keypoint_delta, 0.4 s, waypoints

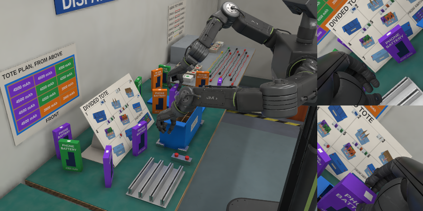R 80 547 1199, 2 100 -1, -92 2 39, 17, tips 13 22 104, 20 51 105, 5 51 105, -8 36 48, -17 33 45. L 40 616 957, 0 100 0, 90 0 -45, 8, tips 13 -29 104, 20 -49 105, 6 -50 105, -9 -34 56, -18 -32 49. Base. Camera 839, 1 47 88, 100 -2 0

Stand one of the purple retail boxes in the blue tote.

R500574501487500506514499494t502519494i498490496m500491496r500499500l501500500 L500500500496500502504500498t500499500i500500500m500500500l500500499 B500500500
